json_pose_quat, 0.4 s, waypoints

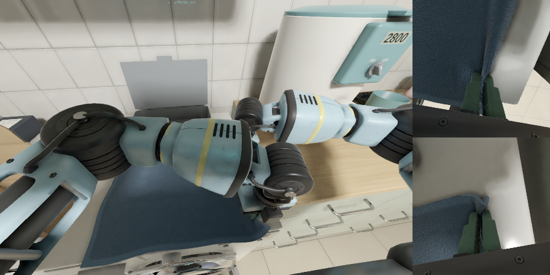R 532 -151 16, 16 1 -99, -2 -100 -1, 6. L 327 -155 15, -1 0 -100, -1 -100 0, 6. Base. Head -7 43. Camera 210 -9 423, 73 -9 -68, -12 -99 0
{"right": {"position": [0.532, -0.151, 0.016], "rotation": [0.007, -0.997, 0.010, -0.082], "gripper": 0.006}, "left": {"position": [0.327, -0.155, 0.015], "rotation": [0.001, -1.000, 0.003, 0.005], "gripper": 0.006}, "base": [0.000, 0.000, 0.000], "head": [-0.117, 0.750]}

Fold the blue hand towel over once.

{"right": {"position": [0.532, -0.146, 0.048], "rotation": [0.004, -0.997, 0.004, -0.073], "gripper": 0.005}, "left": {"position": [0.327, -0.147, 0.047], "rotation": [0.000, -1.000, 0.000, 0.000]}, "base": [0.000, 0.000, -0.001], "head": [-0.119, 0.749]}
